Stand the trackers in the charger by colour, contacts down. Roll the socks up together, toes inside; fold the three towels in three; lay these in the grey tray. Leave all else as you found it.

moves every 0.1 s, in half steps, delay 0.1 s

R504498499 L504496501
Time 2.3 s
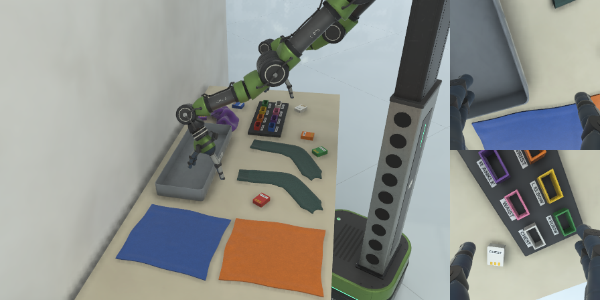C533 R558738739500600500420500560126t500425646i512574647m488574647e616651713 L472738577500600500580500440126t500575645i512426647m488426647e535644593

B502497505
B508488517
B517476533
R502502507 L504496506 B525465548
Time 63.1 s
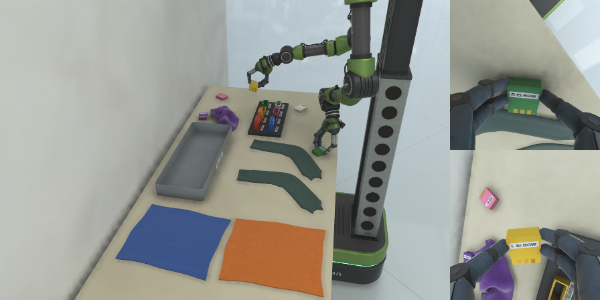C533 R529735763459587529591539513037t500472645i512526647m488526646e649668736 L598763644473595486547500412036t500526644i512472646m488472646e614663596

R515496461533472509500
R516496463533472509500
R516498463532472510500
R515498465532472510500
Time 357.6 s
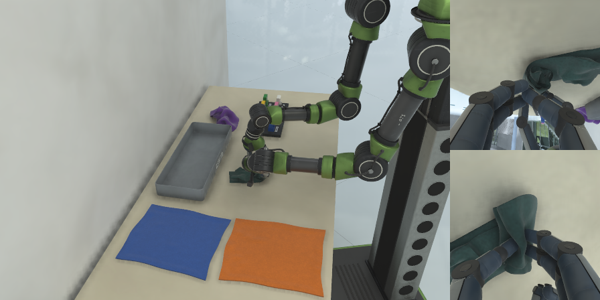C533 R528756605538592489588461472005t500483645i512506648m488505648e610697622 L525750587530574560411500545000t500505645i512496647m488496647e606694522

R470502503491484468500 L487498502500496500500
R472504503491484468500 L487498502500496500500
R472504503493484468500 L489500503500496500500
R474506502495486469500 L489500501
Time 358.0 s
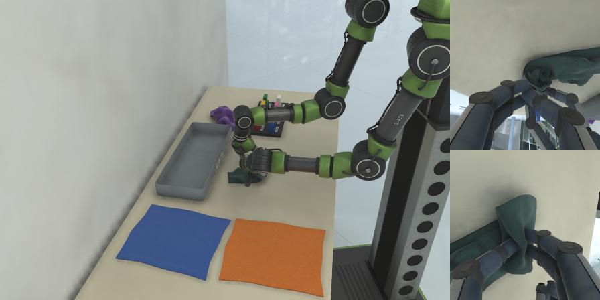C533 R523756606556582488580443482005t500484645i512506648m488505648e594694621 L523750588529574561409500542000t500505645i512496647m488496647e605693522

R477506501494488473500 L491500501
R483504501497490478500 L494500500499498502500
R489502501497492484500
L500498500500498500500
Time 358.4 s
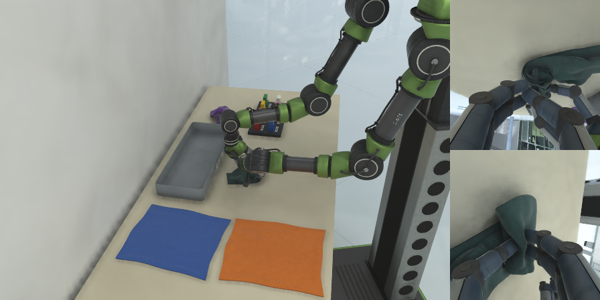C533 R520757606568572491572431490005t500484645i512506648m488505648e580689619 L521750588528574561409500541000t500505645i512496647m488496647e603693522

hold
hold
hold
hold
hold
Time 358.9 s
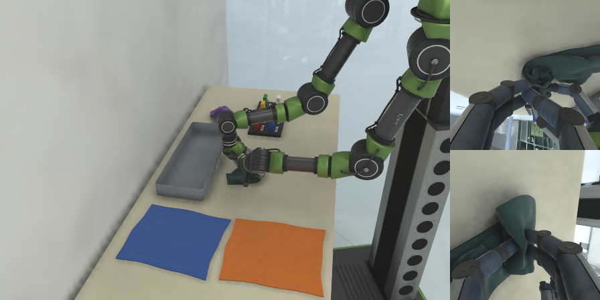C533 R519757606570571491570429491005t500484645i512506648m488505648e577687619 L521750588527574561409500541000t500505645i512496647m488496647e603693522

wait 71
L503502503
L502508507
L503514516
L502520520
L503522522
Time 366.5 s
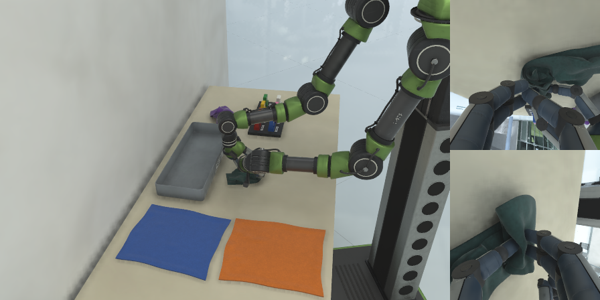C533 R519757606570571491570429491005t500484645i512506648m488505648e577687619 L521752589528574561409500541000t500505645i512496647m488496647e603692523

L504522520
L503518516
L503512511t500493497i500506497m500505497
Lt500491496i500508497m500507497
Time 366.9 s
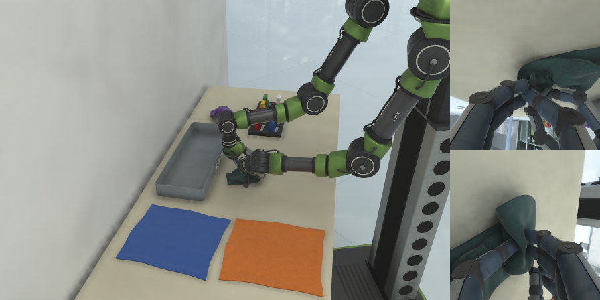C533 R519757606570571491570429491005t500484645i512506648m488505648e577687619 L521755593528574561409500541000t500505645i512496647m488496647e601692524

Lt500491496
Li500507497
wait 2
R498498499t500512496i500490495m500489494
R494498500t500506498i500499497m500499497
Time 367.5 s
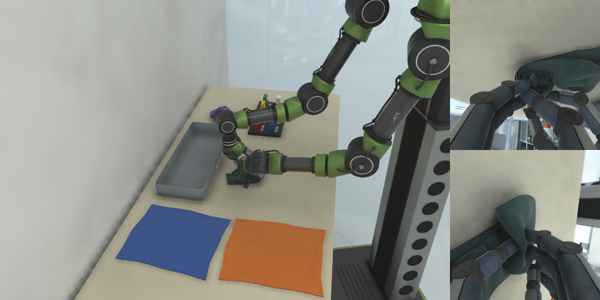C533 R519757606570571491570429491005t500484645i512506648m488505648e577687619 L521756594527574561409500541000t500503645i512497647m488497647e601692525

Rt500499500i500508499m500509498
Rt500497501i500511499m500512499
Rt500496500i500510499m500511499
Rt500497501i500507500
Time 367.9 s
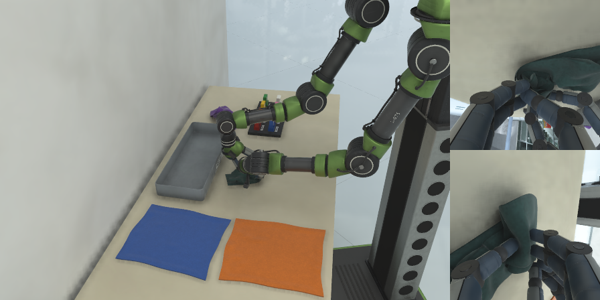C533 R518757606570571491570429491015t500482645i512515647m488514647e576687619 L521756594527574561409500541000t500503645i512497647m488497647e601692525

Rt500499500i500502500m500502500
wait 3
R497498501499500502500
R491496501501500504500
R480488502501502509500
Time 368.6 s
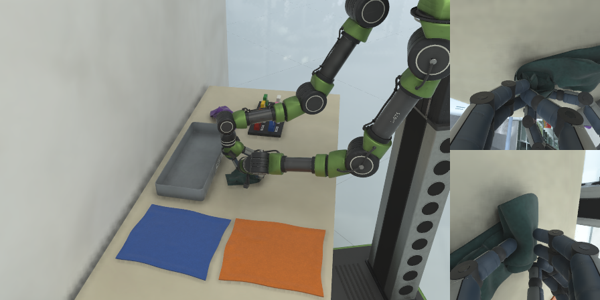C533 R518757606570571491570429491021t500481645i512519646m488518646e576687619 L521756594527574561409500541000t500503645i512497647m488497647e601692525

R472480502501504515500
R476468503503504524500
R487460502504504533500
R500458500507506538500
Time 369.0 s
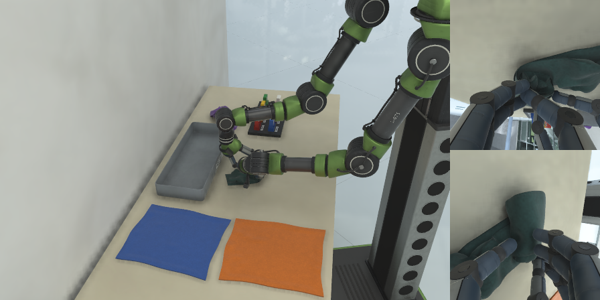C533 R514755607564576491575435489021t500481645i512518646m488518646e577687619 L521756594527574561409500541000t500503645i512497647m488497647e601692525

R507458498506506540500
R511468497508506540500
R513478498508506540500
R520486498508508540500
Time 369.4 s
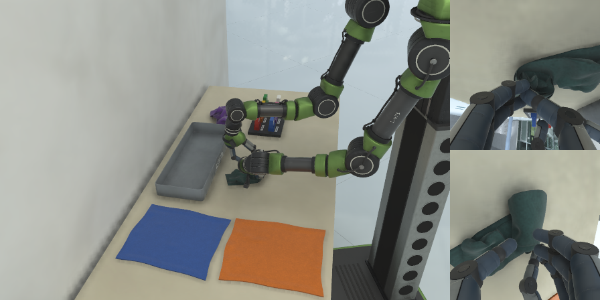C533 R514749607546589492587454485021t500481645i512518646m488518646e589692620 L521756594527574561409500541000t500503645i512497647m488497647e601692525

R526492498508510540500
R532494498509510538500
R537496497509510538500
R537496497508510534500
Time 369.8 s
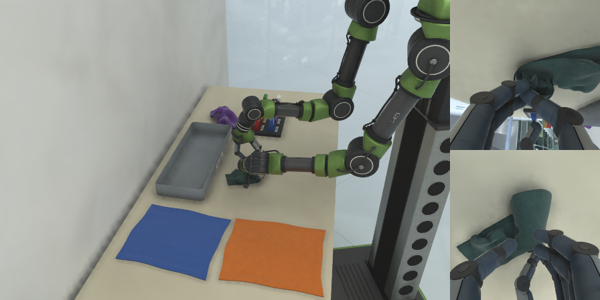C533 R516747607524597495594475478021t500481645i512518646m488518646e605696621 L521756594527574561409500541000t500503645i512497647m488497647e601692525

R533496496507508530500
R524496497505506523500
R518498497504504514500
hold
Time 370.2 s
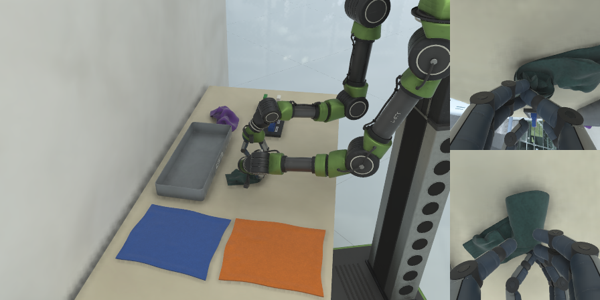C533 R521747606506600498596493473021t500481645i512518646m488518646e618697624 L521756594527574561409500541000t500503645i512497647m488497647e601692525

hold
R503500499499500502500
hold
hold
